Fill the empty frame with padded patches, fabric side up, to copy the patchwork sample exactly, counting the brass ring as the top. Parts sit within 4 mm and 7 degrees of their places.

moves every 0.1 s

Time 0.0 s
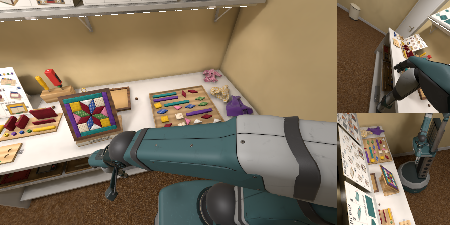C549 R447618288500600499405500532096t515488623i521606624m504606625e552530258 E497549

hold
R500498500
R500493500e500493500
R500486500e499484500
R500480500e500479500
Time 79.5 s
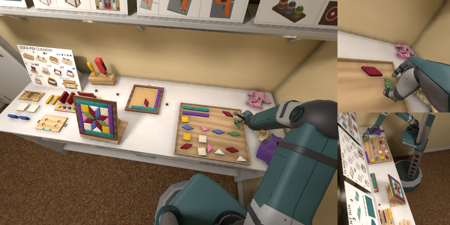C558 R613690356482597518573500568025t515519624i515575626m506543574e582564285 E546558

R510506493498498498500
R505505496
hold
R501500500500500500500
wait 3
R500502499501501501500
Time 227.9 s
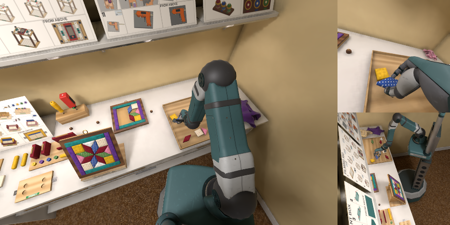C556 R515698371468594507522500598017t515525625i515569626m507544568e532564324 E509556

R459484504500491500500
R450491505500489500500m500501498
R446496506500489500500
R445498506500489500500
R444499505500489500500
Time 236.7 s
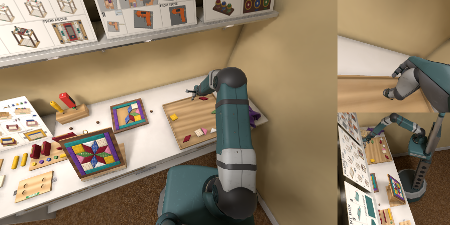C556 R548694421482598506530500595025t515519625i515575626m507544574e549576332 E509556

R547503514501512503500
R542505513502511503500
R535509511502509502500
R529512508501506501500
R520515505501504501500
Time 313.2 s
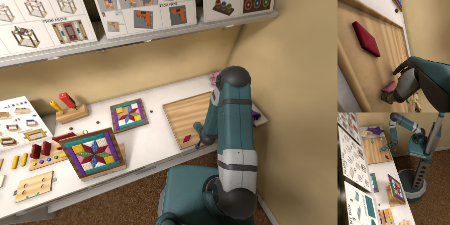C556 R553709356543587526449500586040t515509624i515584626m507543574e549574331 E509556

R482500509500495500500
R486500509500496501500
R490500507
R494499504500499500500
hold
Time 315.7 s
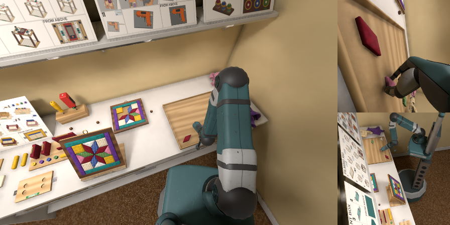C556 R554708357546583530445500584012t515526625i515563626m507543574e549575332 E509556

Rt501504499m500500497
Rt501507499i500495499m500500497
Rm500500497
Rm500500497
Rt500505499
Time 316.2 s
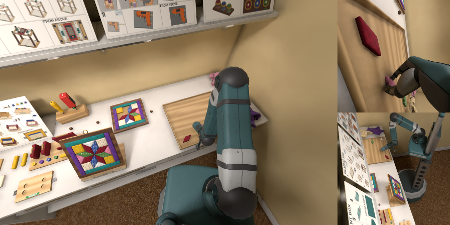C556 R554708357546583530445500584011t515527624i515562626m507544569e549575332 E509556

R500499500
R500492500
R500485500
R496478501500499500500
R489473502500497500500
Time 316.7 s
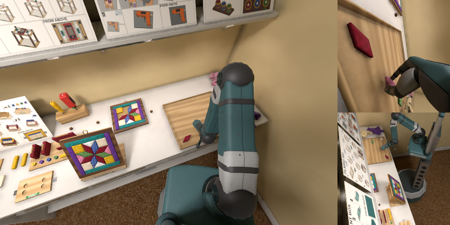C556 R553701358546583531444500583011t515527624i515562626m507544569e548569328 E509556

R475476503500493500500
R462482505501489500500
R452490507501487500500
R448496507500486500500
R447499507500486500500
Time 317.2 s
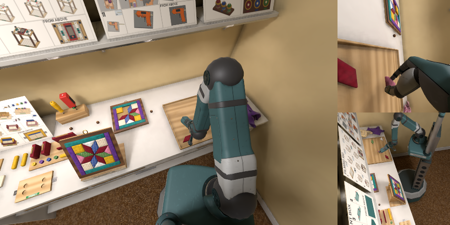C556 R531694362539583541428500569011t515527624i515562626m507544569e535560322 E509556

R446500507500486500500
R445500507501486500500
R444500506501487500500
R445500506500488500500
R445500507500488500500
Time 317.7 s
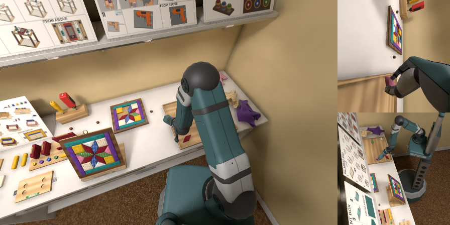C556 R502694366529582549413501549011t515527624i515562626m507544569e519561318 E509556

R445500507501489501500
R445499506501490501500
R445500506500490500500
R445500506500490500500
R445499506501491500500
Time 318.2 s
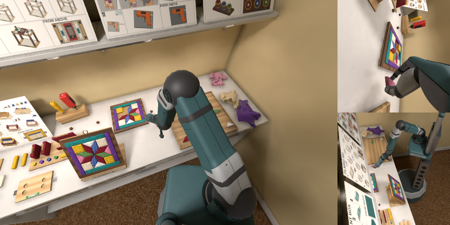C556 R475694371520582554406500534011t515527624i515562626m507544569e507564314 E509556

R445500506501492501500
R446500506500492501500
R446500506500492500500
R446499507501493500500
R446499506501493501500
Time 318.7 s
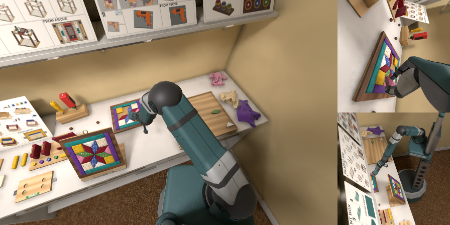C556 R443694376511581557402500518011t515527624i515562626m507544569e496571312 E509556

R446500506501494501500
R447500506500494500500
R449501506500494500500
R453502505501495501500
R459505505501496501500
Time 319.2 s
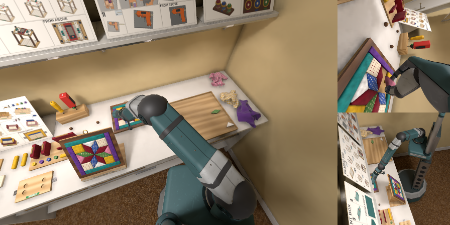C556 R416695380505581559400500508011t515527624i515562626m507544569e487583310 E509556

R465509504501497501500
R475514503501498501500
R484516501500498500500
R492515500500499500500
R497512499
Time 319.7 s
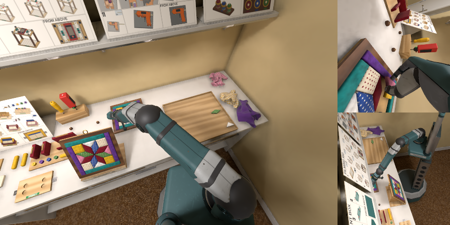C556 R406703382503581559400500505011t515527624i515562626m507544569e482596310 E509556

hold
R500501500
hold
hold
R501500499501499500500
R501500499502499500500
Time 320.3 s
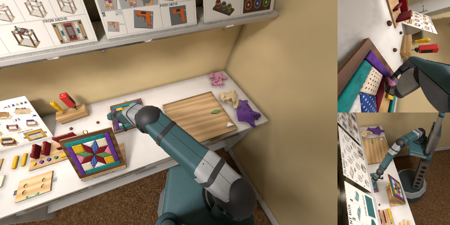C556 R406704381503580560400500504011t515527624i515562626m507544569e481598310 E509556

hold
hold
Rt501503500i501496499
Rt500501500i500499500
Rt500499500i500501500
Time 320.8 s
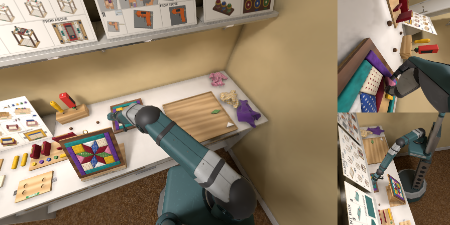C556 R406704381502579561400500504012t515526625i515563626m507544569e481598310 E509556

Rt500497500i500503500
Rt500495500i500505500
Rt500494500i500508500m500500502
Rt500499500
Ri500503499m500500502
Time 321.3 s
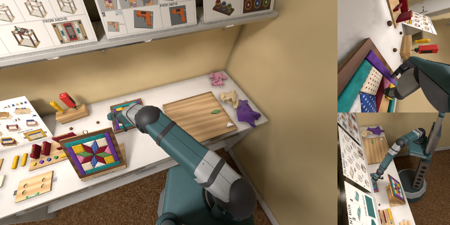C556 R406704381502579561400500504021t515522625i515571626m507544571e481598310 E509556

Rm500500502
Rm500500502
Rm500500503
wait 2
R502493499t500493499i500507500
R506486499499501500500
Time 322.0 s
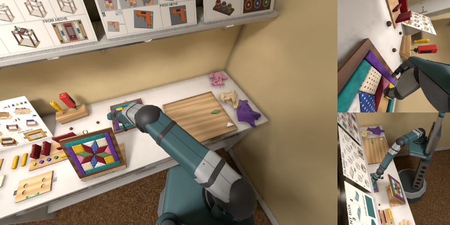C556 R407701381502580561400500504025t515519624i515575625m507543574e482597310 E509556

R514482497496504500500t500495500
R522483496493507501500
R531486495491509501500
R538490493490511501500
R541494493489513502500
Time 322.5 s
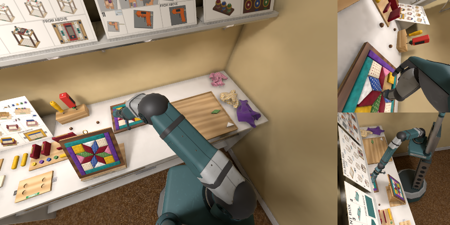C556 R422694377509588548402499520030t515516625i515578625m507543574e487582310 E509556

R541498494488514502500
R541499494489515502500
R540499494489515503500
R539499495490516504500
R537500495491516504500
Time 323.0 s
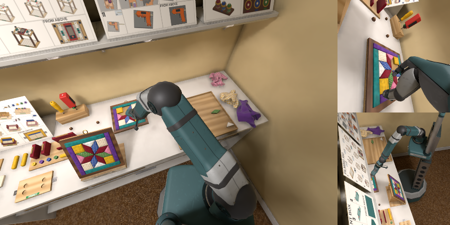C556 R443694373513596526412499547030t515516625i515578625m507543574e495571311 E509556

R536500495492516504500
R536500495492516505500
R536500495492516505500
R535499495493516505500
R534500495493516505500
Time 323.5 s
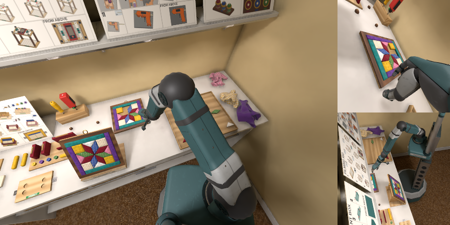C556 R460694369509599510428499569030t515516625i515578625m507543574e503564312 E509556

R533500496494516506500
R533500495495516506500
R533500495495516506500
R533500495495517507500
R532500495496517507500
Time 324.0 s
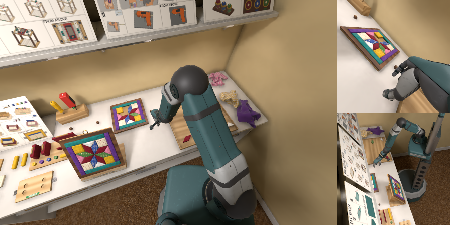C556 R478694365496600498456500590030t515516625i515578625m507543574e511560314 E509556

R532500494497516507500
R533500494497516507500
R532500495498517507500
R532501494498517508500
R532501493498516507500
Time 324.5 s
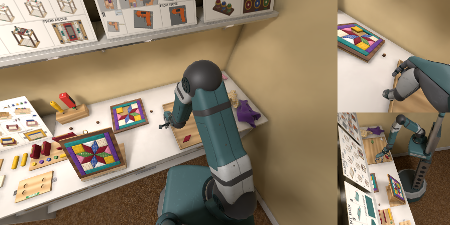C556 R495694361481598498486500599030t515516625i515578625m507543574e519558315 E509556

R533500493499516507500
R533500494500516508500
R532501494500517508500
R532501493500516508500
R533501492501516508500
